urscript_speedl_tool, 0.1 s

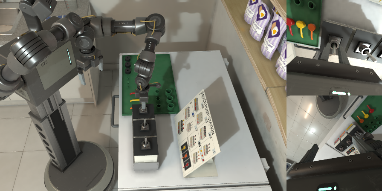R -236 892 944, 0 100 0, 58 0 82, 110. L 3 1212 1037, 0 100 0, 5 0 -100, 26. Base. Camera 1434, 0 74 67, 100 0 0

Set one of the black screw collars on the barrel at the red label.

speedl(in_tool([0.000, 0.000, 0.000, 0.00, 0.00, 0.00]), a=5) # right
rq_move(0) # right
speedl(in_tool([0.003, 0.000, -0.067, 0.00, 0.00, 0.00]), a=5) # left
rq_move(194) # left
set_base([0.000, 0.000, 0.00])
